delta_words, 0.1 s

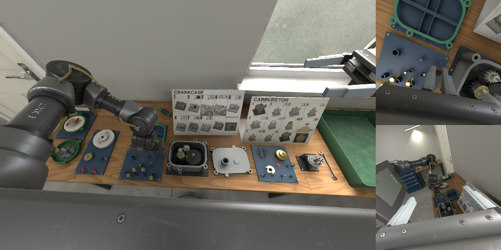R 309 202 275, -96 24 15, 18 8 98, 110. L -165 653 286, -3 98 21, 99 0 12, 13. Base. Head 3 56. Camera 751, 0 83 56, 100 0 0

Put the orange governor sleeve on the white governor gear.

R right 1 L right 21 up 5 away 30 cw 9 close 4 B500500500 E500500
